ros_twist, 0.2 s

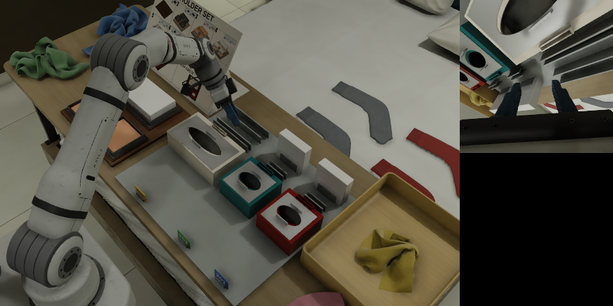R 690 151 146, 18 -48 -86, 56 77 -31, 48. Camera 32 -579 1145, 43 49 -76, 76 -66 0

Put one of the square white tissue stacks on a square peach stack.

twist: {linear: {x: 0.098, y: -0.182, z: 0.022}, angular: {x: 0.60, y: -0.09, z: -1.13}}
gripper: {position: 0.048}
